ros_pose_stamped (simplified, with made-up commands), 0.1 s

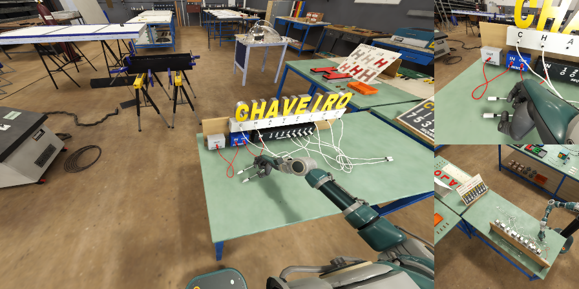R 487 -285 65, 2 53 -85, 100 -2 1, 11, tips 17 29 107, 18 65 108, 6 43 74, -10 40 66, -21 39 59. Base. Head -11 46. Camera 131 -22 666, 68 -14 -72, -20 -98 0
pose: {position: {x: 0.4870, y: -0.2845, z: 0.0647}, orientation: {x: -0.685, y: -0.675, z: -0.198, w: 0.188}}
gripper: {position: 0.0105}
thumb: {thumb_x: 0.0173, thumb_y: 0.0287, thumb_z: 0.1065}
index: {index_x: 0.0177, index_y: 0.0650, index_z: 0.1077}
middle: {middle_x: 0.0060, middle_y: 0.0433, middle_z: 0.0741}
ring: {ring_x: -0.0100, ring_y: 0.0405, ring_z: 0.0658}
little: {little_x: -0.0214, little_y: 0.0393, little_z: 0.0594}
base: {forward: 0.0000, left: 0.0000, turn_left: 0.000}
head: {pan: -0.200, tilt: 0.799}

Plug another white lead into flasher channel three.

pose: {position: {x: 0.4895, y: -0.2869, z: 0.0571}, orientation: {x: -0.634, y: -0.718, z: -0.193, w: 0.212}}
gripper: {position: 0.0108}
thumb: {thumb_x: 0.0173, thumb_y: 0.0284, thumb_z: 0.1067}
index: {index_x: 0.0177, index_y: 0.0652, index_z: 0.1081}
middle: {middle_x: 0.0063, middle_y: 0.0435, middle_z: 0.0746}
ring: {ring_x: -0.0100, ring_y: 0.0405, ring_z: 0.0659}
little: {little_x: -0.0212, little_y: 0.0393, little_z: 0.0595}
base: {forward: 0.0000, left: -0.0001, turn_left: 0.000}
head: {pan: -0.199, tilt: 0.799}
